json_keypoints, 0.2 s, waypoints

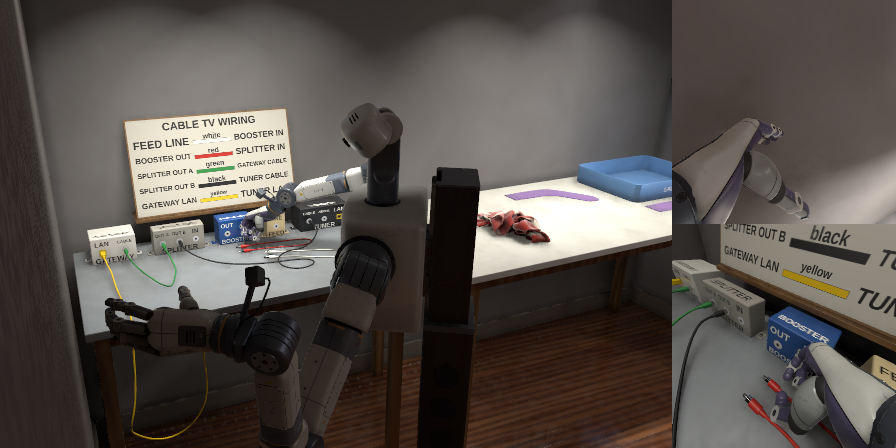R 559 -594 28, 28 36 -89, 79 -61 1, 9, tips 17 28 106, 18 60 107, 6 44 74, -10 40 66, -21 39 59. L 368 503 385, 75 -66 1, -66 -75 -9, 96, tips 15 12 123, 21 -106 124, 4 -106 125, -13 -107 122, -28 -104 102. Base. Camera -66 1326 849, 15 -92 -36, -99 -16 0
{"right": {"points": [524.7, -637.2, 134.7, 547.4, -585.5, 27.8, 570.3, -603.1, 28.1], "thumb": [17.1, 28.1, 106.1], "index": [18.2, 60.4, 106.8], "middle": [6.0, 43.6, 73.9], "ring": [-9.6, 40.3, 65.9], "little": [-21.2, 38.7, 59.1]}, "left": {"points": [278.2, 582.7, 383.8, 329.9, 459.9, 379.9, 406.3, 546.5, 390.8], "thumb": [15.0, 12.0, 123.1], "index": [21.1, -105.6, 124.2], "middle": [4.0, -106.2, 125.3], "ring": [-12.6, -106.9, 121.5], "little": [-28.2, -104.4, 102.2]}, "base": [0.0, 0.0, 0.000]}

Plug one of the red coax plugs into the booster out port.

{"right": {"points": [528.4, -641.4, 134.3, 547.9, -587.7, 27.4, 574.5, -608.0, 27.4], "thumb": [17.2, 27.5, 106.8], "index": [16.7, 69.8, 107.7], "middle": [5.8, 44.0, 73.6], "ring": [-9.6, 40.6, 65.2], "little": [-21.0, 38.7, 59.2]}, "left": {"points": [280.2, 581.2, 384.1, 331.9, 458.4, 379.9, 408.3, 545.0, 390.8]}, "base": [-0.1, 0.1, 0.000]}
